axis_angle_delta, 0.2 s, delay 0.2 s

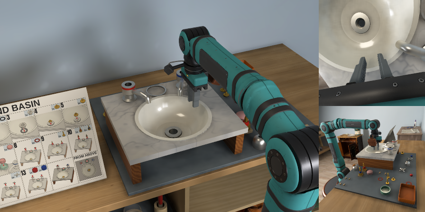R 547 40 159, 0 0 -100, 99 11 0, 28. Camera -496 402 924, 79 -18 -58, -25 -97 -3

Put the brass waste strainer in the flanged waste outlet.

position: 7.9 -8.1 0.1; rotation: -0.99 0.08 0.07 0.4
